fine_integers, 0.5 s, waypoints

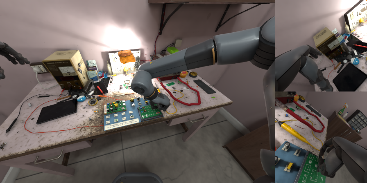R 442 -117 49, -1 0 -100, 7 -100 0, 2, tips 17 33 107, 25 57 109, 6 45 64, -13 42 57. L 468 500 284, -1 0 -100, -98 -20 1, 96, tips 17 13 122, 29 -106 123, 6 -107 125, -18 -107 121. Base. Head 0 43. Camera 133 0 465, 73 0 -68, 0 -100 0
44166,-11681,4872,-31382,-1102,79,160,1725,3318,10730,2490,5749,10877,560,4507,6357,-1347,4199,5692,46785,49952,28362,24337,-19769,-27,9600,1687,1270,12194,2906,-10602,12347,560,-10695,12458,-1799,-10700,12100,0,0,0,-8,7510

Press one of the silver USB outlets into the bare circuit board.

44189,-11575,4489,-31306,-1099,82,0,1827,3851,10490,2492,5165,10560,560,4457,6421,-1326,4126,5757,46795,49959,28347,24336,-19769,-31,9600,1687,1270,12194,2906,-10602,12347,560,-10695,12458,-1799,-10700,12100,6,0,1,-5,7509
